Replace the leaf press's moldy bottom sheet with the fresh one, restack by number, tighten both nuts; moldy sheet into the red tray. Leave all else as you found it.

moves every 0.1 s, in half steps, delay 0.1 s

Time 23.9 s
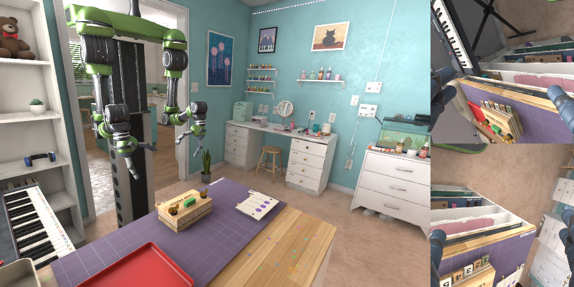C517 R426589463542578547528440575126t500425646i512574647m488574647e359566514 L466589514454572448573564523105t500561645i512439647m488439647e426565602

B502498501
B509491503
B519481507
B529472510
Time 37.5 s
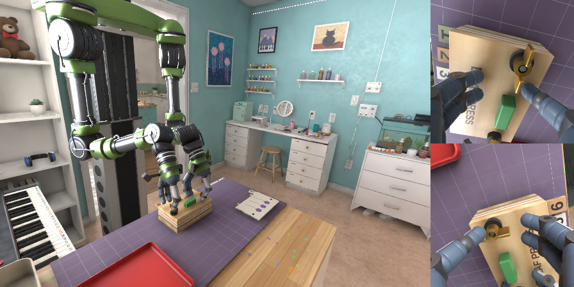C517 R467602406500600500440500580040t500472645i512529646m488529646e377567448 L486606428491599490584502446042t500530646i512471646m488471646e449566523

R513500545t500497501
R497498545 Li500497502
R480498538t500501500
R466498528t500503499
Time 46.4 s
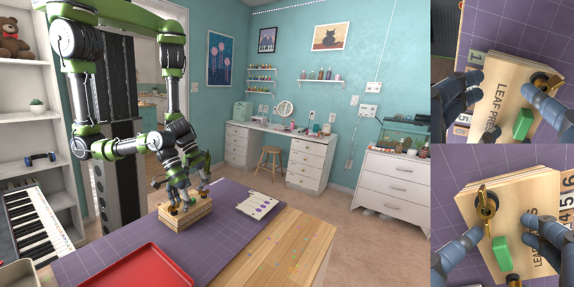C517 R474607412509599511434498575041t500470646i512529647m488529646e378567447 L483602437500600500586500449041t500529645i512471646m488471646e446567527

Rt500499500i500506502 L534500470
L543500487t500504501
L545500505t500506501
L540500522t500507502
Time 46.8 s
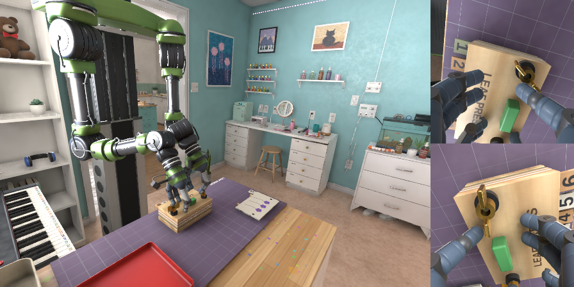C517 R474607412509599511434498575042t500470646i512528647m488529646e378567447 L486602432500600500586500449036t500524644i512471646m488471646e448566521

Rt500499500i500506502 L532502538t500508502
L513502545t500506501
L493500546
Rt500498500 L475498536
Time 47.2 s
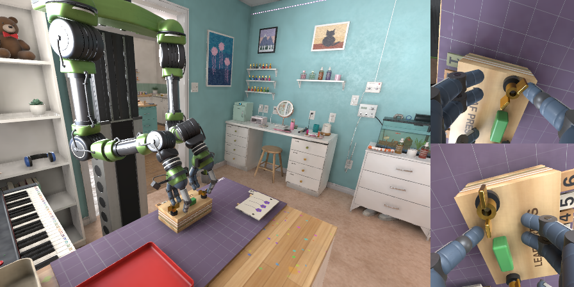C517 R474607412509599511434497575041t500470645i512529647m488529646e378567447 L492602436500600500586500448045t500533646i512471646m488471646e448566524

L464498526t500498500
L457498507t500496500
L456500491t500495499
L465500473t500494499
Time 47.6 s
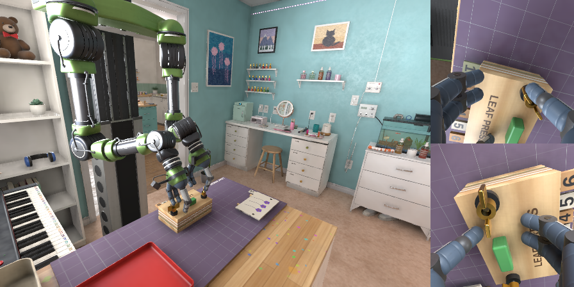C517 R474607412509599511434498575042t500470645i512529646m488529646e378567447 L487602441500600500586500449047t500536646i512471646m488471646e446567530

L478500461t500494499
L497498454t500495499
Ri500506502 L513498455
L529498465
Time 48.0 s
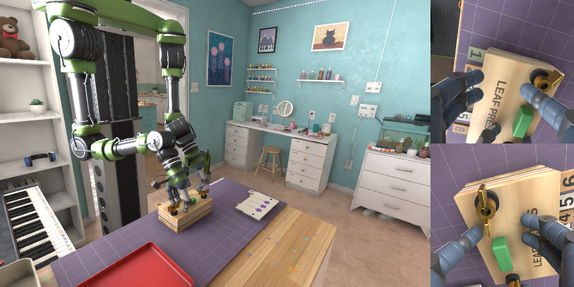C517 R474607412509599511434498575042t500469645i512529646m488529646e378567447 L483602436500600500586500449040t500528645i512471646m488471646e446566526

L541500479t500502501
L544500499t500504501
Ri500507502 L543500516t500506502
Rt500500501 L534500533t500507502
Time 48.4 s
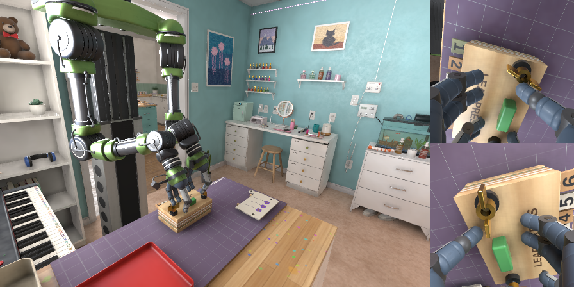C517 R474607412509599511434498575042t500469645i512529646m488529646e378567447 L488602431500600500586500449036t500524644i512471646m488471646e448566521

L521502545t500506501
L501500548t500504500
L484500543
Ri500505502 L468498529t500499500
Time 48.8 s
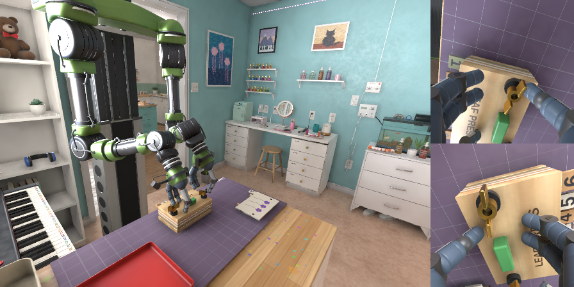C517 R474607412509599511434498575042t500470646i512530646m488529646e378567447 L492602437500600500586500448045t500533646i512471646m488471646e448566525

Rt500499500 L460500514t500497500
L457500495t500497500
L462500480
L474498466
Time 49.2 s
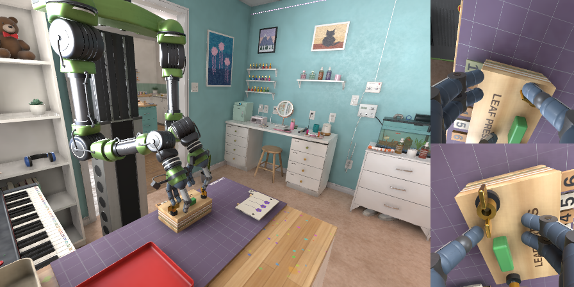C517 R474607412509599511434498575042t500470646i512529646m488529646e377567447 L486602441500600500586500449044t500532646i512471646m488471646e446567530

L488498459
L506500459
Ri500505503 L523500464
L535500478
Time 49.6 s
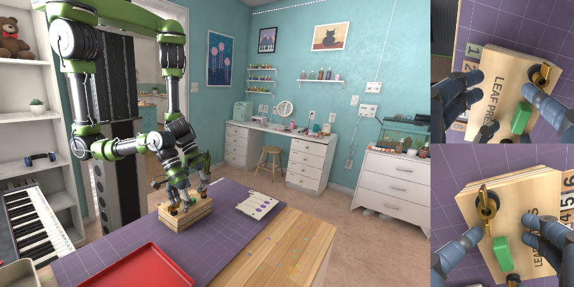C517 R474607412509599511434498575042t500470646i512529646m488529646e378567447 L483602434500600500586500449042t500531646i512471646m488471646e447566524

L542498494500500500500
L540498510
L534498525
L521500531
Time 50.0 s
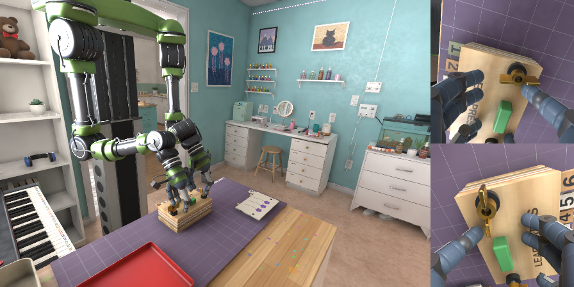C517 R474607412509599511434497575042t500470646i512529647m488529646e378567447 L489602432500600500586500449042t500531646i512471646m488471646e449566521

L509500533
Ri500505502 L500500526
L497498519
L496498511
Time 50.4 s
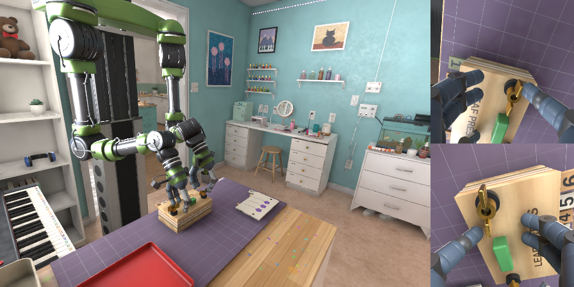C517 R474607412509599511434497575042t500470646i512529647m488529646e378567447 L492602437500600500586500449042t500531646i512471646m488471646e448566525

hold
hold
hold
R496508503 L503500493t500495499i500504500m500504500
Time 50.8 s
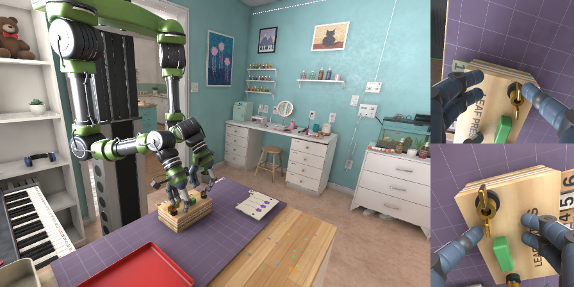C517 R474607412509599511434497575042t500470646i512529647m488529646e378567447 L492602438500600500586500449042t500531646i512471646m488471646e448566526

R496500503 L506500485t500494499i500505500
R496488501 L510500472t500494500m500505500
R496478499498500498500 L511502466t500495500i500505500m500504500
R493476491494504501500i500502500 L510506470t500496500i500504500m500504500
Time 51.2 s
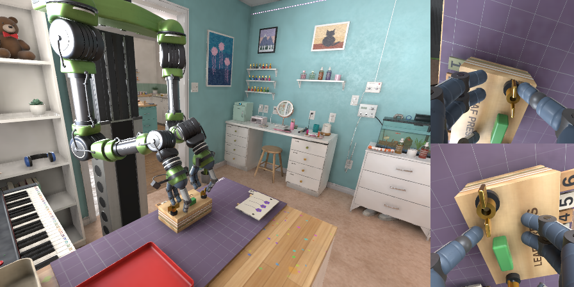C517 R474606412508599511434497575043t500469646i512531648m488529646e378567447 L493602436500600500586500449034t500526645i512475646m488475646e448566524

R487482484491506505500t500505500i500492499m500497501 L505510481t500498500i500502500m500501500
R484492472488508512500i500491498m500496500 L503508491t500495498i500504499m500504499
R483498466486508514500t500505500i500492498m500495500 L500506498t500499500i500501500m500501500
R485500470488508512500t500505500i500492499m500495500 Lt500496499i500503499m500503499
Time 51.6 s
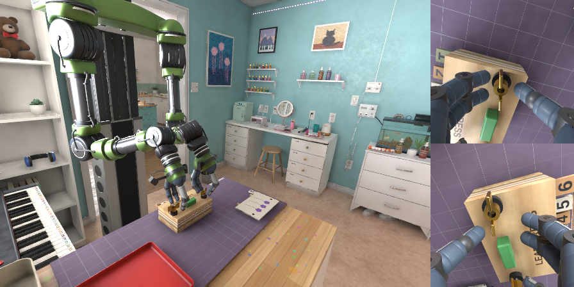C517 R472603409506600506436499577038t500473646i512528648m488527647e378567447 L494603432500600500586500449026t500522645i512479646m488478646e450565520

R488500478491506507500t500504500m500495500 Lt500501501i500500501m500500501
R492498487495504505500t500502500i500499500m500499500 Lt500498500i500502500m500502500
Rt500506498i500497499m500496499 Lt500502501i500499501m500500501
R498498500t500502500i500498500m500499500
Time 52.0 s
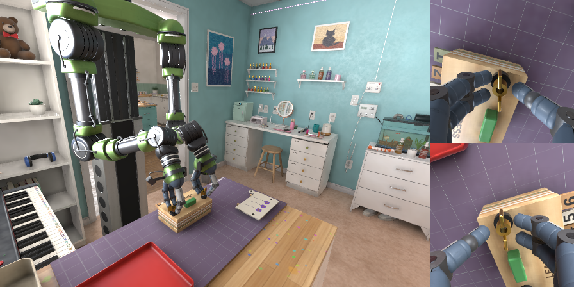C517 R470603404501600500439500579027t500477646i512521647m488522647e380567447 L494604432500600500586500449023t500520645i512480646m488480646e450565520

Rt500505499i500496499m500496499 Lt500497500i500504500m500503500
Rt500503501i500496501m500496501 Lt500495500i500505500m500505500
Rt500504500i500496500 Li500505500m500505500
Rt500504501i500496501m500496501 Lt500496500i500505500m500505500
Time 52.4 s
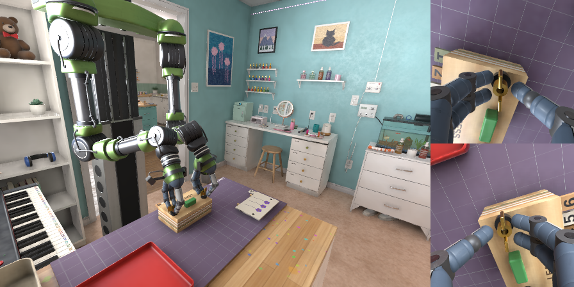C517 R470603404500600500439500580020t500482645i512518646m488519646e380567446 L494604432500600500586500449019t500518645i512483647m488482647e450565520

Rt500504500i500495500m500495500 Lt500496500i500505500m500505500
Rt500504500i500495500m500494499 Lt500496500i500505500m500505500
Rt500505500i500494500m500494500 Lt500501500i500505500m500505500
Rt500501500i500499500m500494500 Lt500499499i500502499m500502499
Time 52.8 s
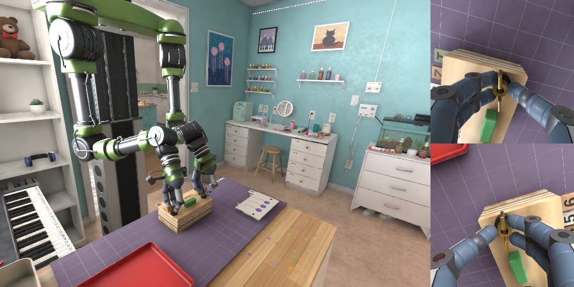C517 R470603404500600500439500580011t500486645i512514647m488514647e380567446 L494604432500600500586500449010t500514646i512488647m488487647e450565520

Rt500502499i500498499m500499499 Lt500494498i500503498m500504498
Rt500506497i500495498m500497498 Lt500490496i500505497m500505497
Rt500509496i500493497m500495497 Lt500489496i500506497m500507497
Rt500507497i500494498m500495498
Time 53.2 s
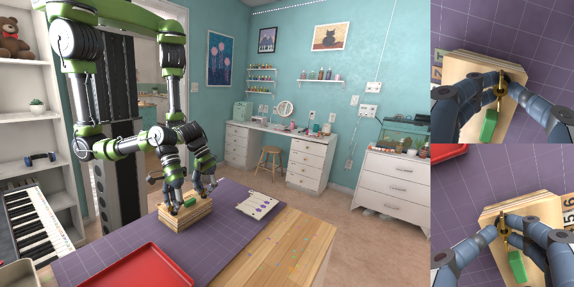C517 R470603404500600500439500580009t500486646i512513647m488512647e380567446 L494604432500600500586500449009t500514645i512489646m488488647e450565520

Lt500495498i500504499m500505498
R498496502i500494498 L498496502
R498494502m500495498 L498492502
R498488502 L498488502
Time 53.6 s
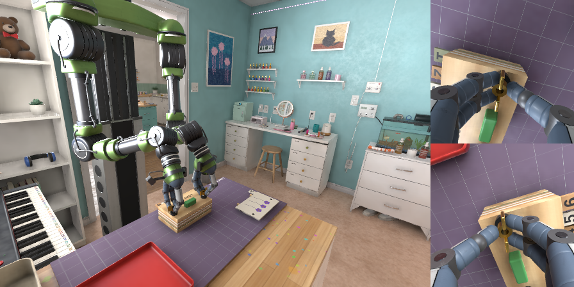C517 R470603404500600500439500580007t500488645i512512647m488512646e380567446 L494604432500600500586500449007t500513645i512490646m488488646e450565520

R500484502t500507498m500494498 L498482502
R500480502 L498480502
R500480502 L500478502
R498482502 L500482502
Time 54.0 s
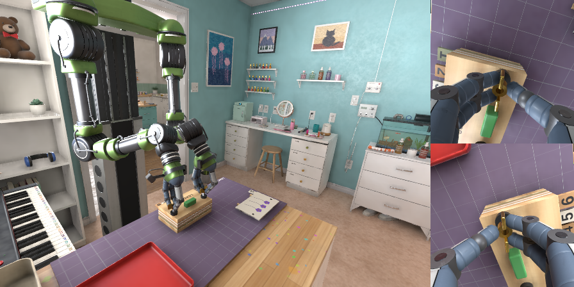C517 R470601404500600500439500580007t500488645i512512647m488512646e381567446 L494601432500600500586500449007t500513645i512490646m488488646e450565520

R498486502
L498492502
hold
hold
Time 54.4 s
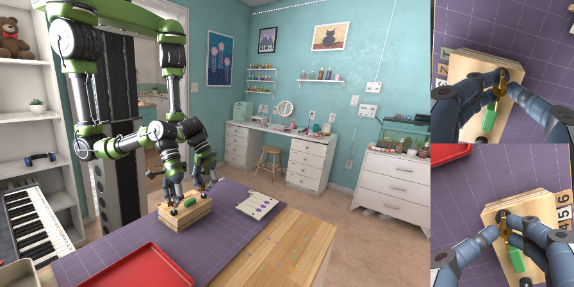C517 R470599404500600500439500580007t500488645i512512647m488512646e381567446 L494599432500600500586500449007t500513645i512490646m488488646e450565519

hold
R491498497500502500500 L505500507500498500500
R483498495500504500500 L512500514500496500500
R466498487500508500500 L524500527500492500500
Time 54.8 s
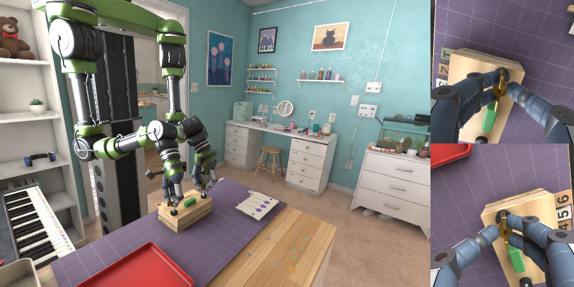C517 R470598404500600500440500580007t500488645i512512647m488512646e381567446 L495599432500600500586500449007t500513645i512490646m488488646e450565519

R449500482500512500500 L536498539500488500500
R435500476500514500500 L544500548500486500500
R431500474500516500500 L544502548500486500500
R440506479500514500500 L536514539500488498500
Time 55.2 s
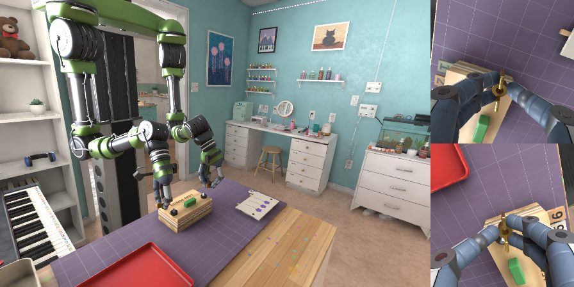C517 R461599400500600500445500584007t500488645i512512647m488512646e377567448 L501599439500600500589500455007t500513645i512490646m488488646e450566522

R453518483500512500500 L524528527500492498500
R472536490 L513550516
R485554496 L505564507
R496568501 L501574504
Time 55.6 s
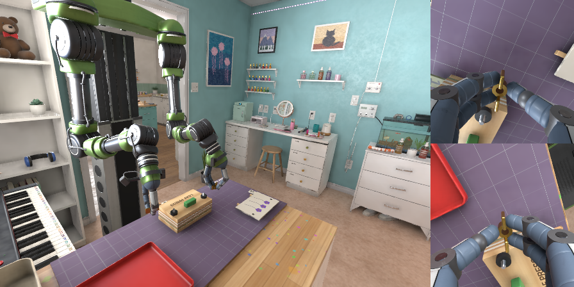C517 R454603397500600501451500587007t500488645i512512647m488512646e371566452 L505605443500600500591500459007t500513645i512490646m488488646e450566525

R498576502498500500500 L498574502
R498570502 L498564502
R498558502t500506498m500495498 L498548502500500500500
R498542502 L498532502
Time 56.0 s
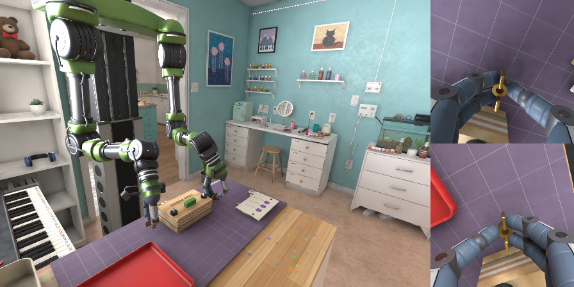C517 R454615397500600500451500587007t500488645i512512647m488512646e369566453 L505617443500600500591500459007t500513645i512490646m488488646e449566527

R498528502 L498520500
R498516500 L498512502
R500508500
hold
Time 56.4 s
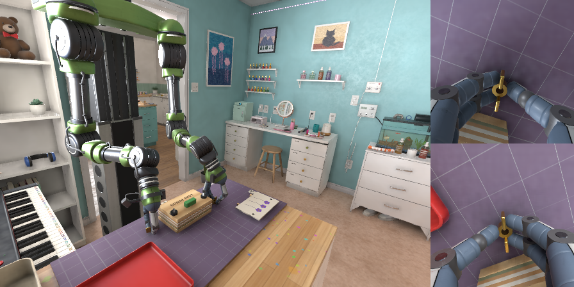C517 R453620397500600500451500587007t500488645i512512647m488512646e369566453 L505621443500600500591500459007t500513645i512490646m488488646e449566527

R500502502
hold
Lt500494498m500506498
Lt500493498i500505498m500507498
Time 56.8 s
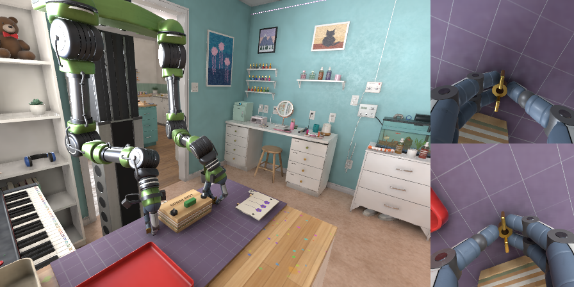C517 R454621397500600500451500587007t500488645i512512647m488512646e369566453 L505621443500600500591500459007t500513645i512490646m488488646e449566527

Lt500492497i500506498m500508497
hold
Rt500503499i500497499m500498499 Lt500496499i500503499m500504499
Rt500501500i500500501m500499500 Lt500501500i500499500m500500501
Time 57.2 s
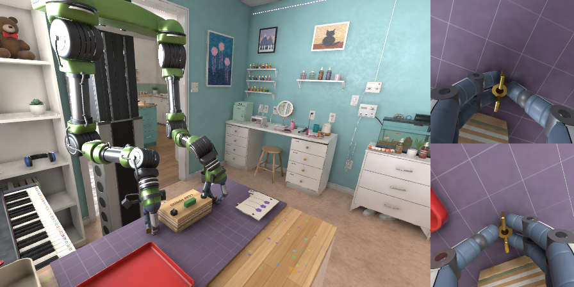C517 R454621397500600500451500587007t500488645i512512647m488512646e369566453 L505621443500600500591500459007t500512645i512490646m488488646e449566527

Rt500498500i500502500m500502500 Lt500502500i500498500m500498500
Rt500497500i500503500m500503500 Lt500503500i500497500m500497500
Rt500496500i500504500m500504500 Lt500504500i500496500m500495500
Rt500492500i500508500m500508500 Lt500508500i500490500m500491500
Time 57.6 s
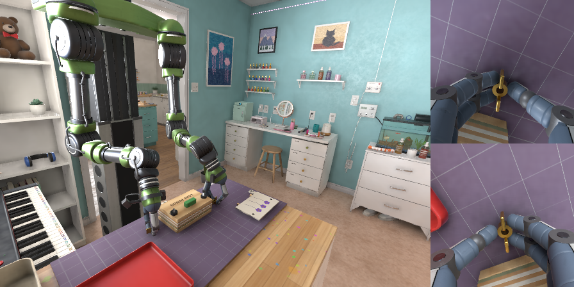C517 R454621397500600500451500587012t500485646i512514647m488514646e369566453 L505621443500600500591500459010t500514645i512488646m488486646e449566527

Lt500510500i500489500m500490500
Ri500505499 Lt500510500i500489500m500490500
Lt500507501i500492501
Rt500499500 Li500496501m500496501
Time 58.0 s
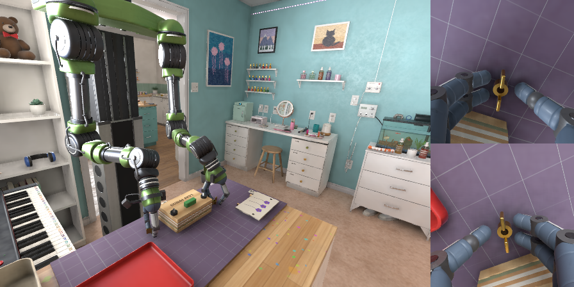C517 R454621397500600500451500587025t500478646i512521647m488521647e369566453 L505621443500600500591500459030t500524645i512478646m488477646e449566527

Lt500497500i500503500m500503500
Lt500492498i500507499m500507499
Lt500489497i500509498m500509498
hold
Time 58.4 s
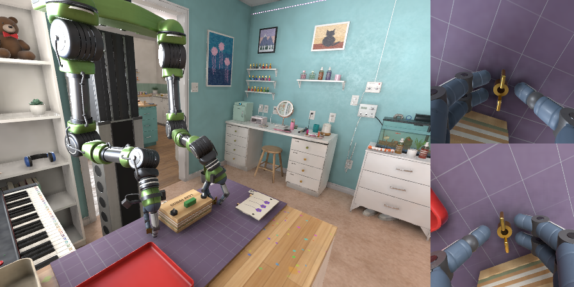C517 R453621397500600500451500587027t500478646i512522646m488522647e369566453 L505621443500600500591500459024t500521644i512480646m488479646e449566527

R498494500t500492500i500508500m500508500 L500494500t500500501i500499501m500500501
R498488502t500483500i500516500m500516500 L500486500t500523506i500477505m500478505
R498476502t500476500i500524500m500524500 L498468500t500544505i500459504m500456504
R498460502t500473500i500527500m500527500 L498448502t500548501i500457501m500452500
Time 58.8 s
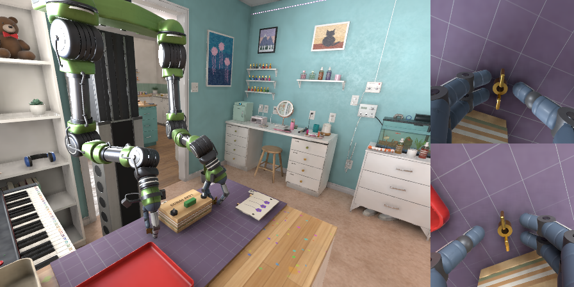C517 R454620397500600500451500587039t500471646i512528647m488528647e369566453 L505620443500600500591500459025t500521645i512479647m488478647e449566527

R498448500t500472500i500528500m500528500 L498430502t500535497i500465497
R498444498t500478500i500522500m500526499 L498418502
R493446497t500483499i500517499 L493420497
R491450495i500510499 L484432490500504500500
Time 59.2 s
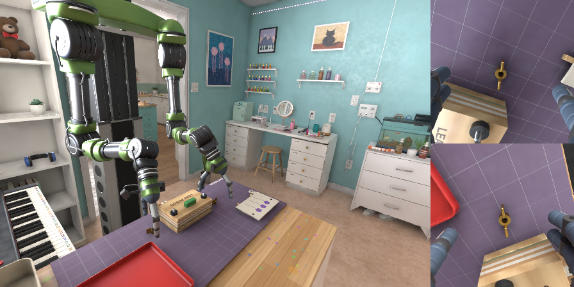C517 R453611396500600500451500587109t500436646i512562647m488564647e369566453 L505608443500600500591500459120t500569646i512433647m488432647e449566526

R489452494 L466452477500510500500
R487452492 L448472464500518500500
R487454492i500501500m500501500 L432488452500524500500
R489460494 L421496448500528502500
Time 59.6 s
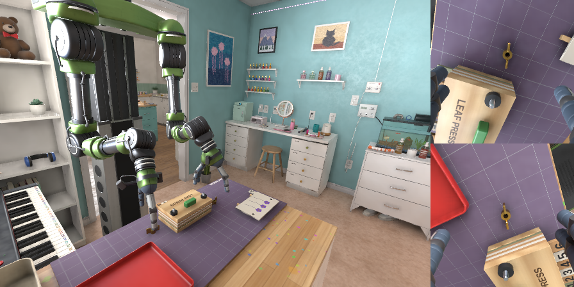C517 R452603395500600500451500587122t500430646i512569646m488569646e370566453 L499600438501600500588499453122t500570646i512431647m488431647e450566524

R493472495 L419500446500528502500
R494482499 L421498446500526500500
L434498454500522500500
R498496500 L450498467500516500500
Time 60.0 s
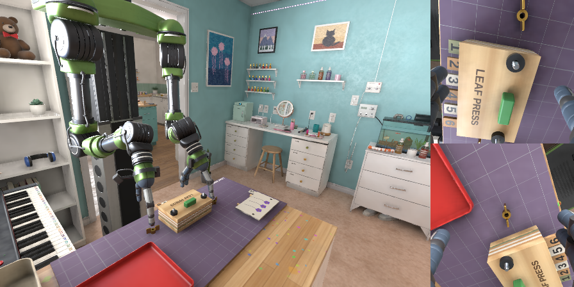C517 R450598394500600500451500587123t500430646i512570646m488570646e371566453 L486600428500600500580500440122t500570646i512431647m488431647e449565520

L471500482498510500500
L487500492
hold
L498498502
